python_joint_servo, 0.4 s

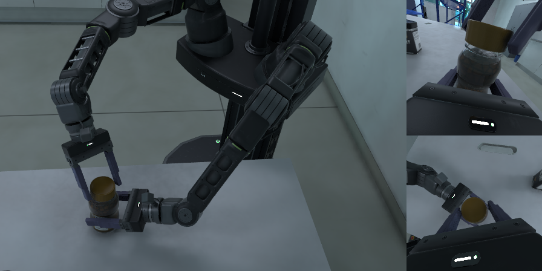R joints 16 80 64 46 123 -67 -53, 718 -4 160, 14 51 -85, 96 -27 -1, 76. L joints 8 84 -2 56 85 52 39, 728 -25 59, 45 -85 -26, -88 -47 0, 75. Torso joints 581. Camera 1241 567 1166, -61 -35 -72, -59 80 11
right.servo_j([0.274, 1.405, 1.112, 0.795, 2.140, -1.165, -0.918])
right.gripper.move(0.076)
left.servo_j([0.136, 1.463, -0.037, 0.974, 1.491, 0.915, 0.675])
left.gripper.move(0.075)
torso.move(0.581)

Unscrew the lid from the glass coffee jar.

right.servo_j([0.300, 1.377, 1.093, 0.877, 2.122, -1.105, -0.810])
left.servo_j([0.135, 1.462, -0.037, 0.975, 1.490, 0.916, 0.673])
left.gripper.move(0.065)
